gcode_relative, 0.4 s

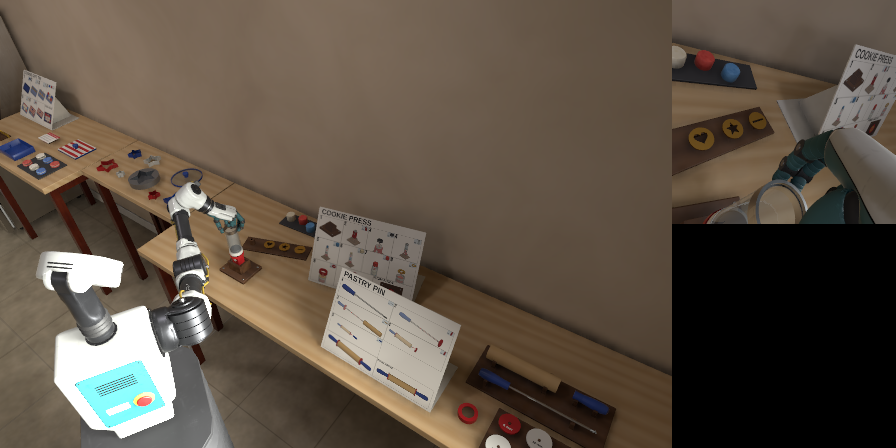R 603 -388 225, 0 0 -100, -17 -99 0, 45, tips 15 15 124, 24 75 125, 6 76 125, -10 42 56, -22 42 51. Base. Camera -851 -270 1380, 72 -27 -64, -40 -92 -6

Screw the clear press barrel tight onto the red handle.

G91 G1 X0.7 Y0.3 Z2.8 A0.1 B-0.1 C11.4 S64.2
M100 (thumb) -0.4 -24.8 1.7
M100 (index) 0.8 18.4 1.2
M100 (middle) 0.1 19.0 2.0
M100 (ring) 0.2 -1.2 3.3
M100 (little) -0.7 -0.5 1.7
